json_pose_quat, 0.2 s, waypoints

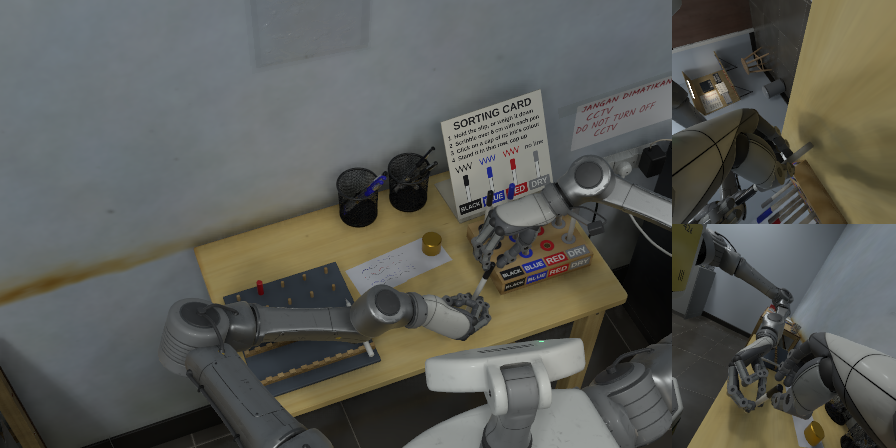R 486 -222 147, -5 38 -92, 18 91 37, 18, tips 16 34 134, 25 67 135, 7 68 135, -11 45 70. L 478 -179 51, 55 -76 -35, 83 50 24, 4, tips 17 -42 133, 24 -63 135, 6 -62 134, -11 -39 65. Base. Camera -451 394 1602, 60 -20 -77, -35 -94 -3
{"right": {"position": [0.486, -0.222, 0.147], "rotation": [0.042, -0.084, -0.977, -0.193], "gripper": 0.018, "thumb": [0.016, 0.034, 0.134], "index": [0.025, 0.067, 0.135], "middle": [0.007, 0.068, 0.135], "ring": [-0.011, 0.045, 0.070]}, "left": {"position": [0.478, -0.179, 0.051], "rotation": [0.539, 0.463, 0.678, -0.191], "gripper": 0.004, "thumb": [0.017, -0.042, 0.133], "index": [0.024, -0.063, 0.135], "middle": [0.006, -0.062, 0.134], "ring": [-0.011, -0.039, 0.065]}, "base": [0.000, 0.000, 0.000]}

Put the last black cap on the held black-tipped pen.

{"right": {"position": [0.488, -0.230, 0.159], "rotation": [0.040, -0.085, -0.980, -0.178], "gripper": 0.017, "index": [0.025, 0.068, 0.135], "ring": [-0.011, 0.043, 0.071]}, "left": {"position": [0.477, -0.179, 0.052], "gripper": 0.000, "thumb": [0.016, -0.066, 0.122], "index": [0.023, -0.053, 0.130], "middle": [0.006, -0.049, 0.128]}}
